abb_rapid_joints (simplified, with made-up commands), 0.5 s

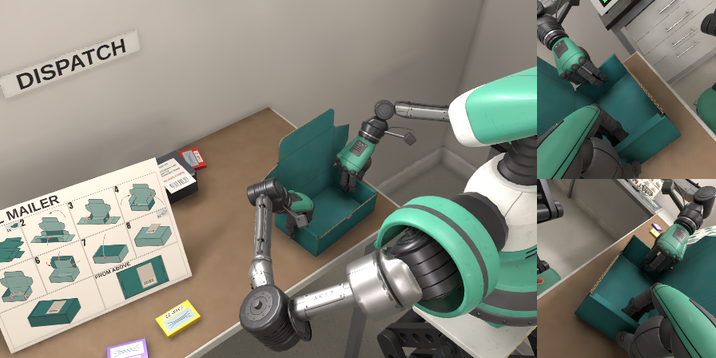R joints 50 45 -59 93 93 -68 -60, 443 -112 43, 0 2 -100, -6 100 2, 3, tips 14 37 123, 24 55 126, 7 55 126, -11 43 56, -22 42 51. L joints 43 44 -55 97 85 -66 -53, 434 96 30, 2 0 -100, -2 100 0, 13, tips 15 -25 125, 19 -53 125, 4 -52 121, -10 -42 69, -22 -39 59. Torso joints 326. Base. Camera -246 799 1137, 54 -48 -69, -65 -76 1
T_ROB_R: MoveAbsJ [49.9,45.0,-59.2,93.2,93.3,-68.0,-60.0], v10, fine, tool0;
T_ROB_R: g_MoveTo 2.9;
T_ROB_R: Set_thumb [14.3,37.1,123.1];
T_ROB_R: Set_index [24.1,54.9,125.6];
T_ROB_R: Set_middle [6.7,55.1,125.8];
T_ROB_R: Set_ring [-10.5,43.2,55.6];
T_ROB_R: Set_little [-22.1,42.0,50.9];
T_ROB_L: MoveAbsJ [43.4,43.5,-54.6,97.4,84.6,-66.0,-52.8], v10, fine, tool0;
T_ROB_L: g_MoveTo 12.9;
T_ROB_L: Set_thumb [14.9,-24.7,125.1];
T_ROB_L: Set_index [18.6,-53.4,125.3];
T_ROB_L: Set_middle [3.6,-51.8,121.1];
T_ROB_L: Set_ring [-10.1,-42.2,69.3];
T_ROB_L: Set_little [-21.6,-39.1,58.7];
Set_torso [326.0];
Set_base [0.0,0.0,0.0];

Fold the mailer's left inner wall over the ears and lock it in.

T_ROB_R: MoveAbsJ [49.9,45.4,-59.2,93.0,93.1,-68.4,-60.4], v10, fine, tool0;
T_ROB_R: g_MoveTo 0.0;
T_ROB_R: Set_thumb [18.0,75.3,101.4];
T_ROB_R: Set_index [17.8,30.0,112.3];
T_ROB_R: Set_middle [5.1,36.9,116.0];
T_ROB_R: Set_ring [-10.8,43.5,55.3];
T_ROB_R: Set_little [-21.4,41.2,50.8];
T_ROB_L: MoveAbsJ [43.7,46.0,-52.8,100.3,86.1,-67.4,-50.5], v50, fine, tool0;
T_ROB_L: g_MoveTo 0.0;
T_ROB_L: Set_thumb [20.8,-71.2,102.7];
T_ROB_L: Set_index [18.4,-31.1,112.8];
T_ROB_L: Set_middle [5.0,-38.2,112.9];
T_ROB_L: Set_ring [-10.3,-42.0,64.2];
T_ROB_L: Set_little [-20.5,-39.1,55.7];
Set_base [-0.1,-0.1,0.0];
